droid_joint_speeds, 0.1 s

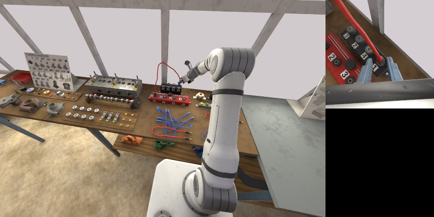R joints -4 39 88 50 37 -85, 745 146 137, 38 49 -79, 79 -62 0, 30. Torso joints 495. Base. Head 10 50. Camera 1 164 672, 63 11 -77, 17 -98 0

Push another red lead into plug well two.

[-0.09, -0.53, 0.50, -0.03, -0.05, 0.11, 0.71, -0.001, 0.000, 0.000, 0.00, 0.00, 0.00]
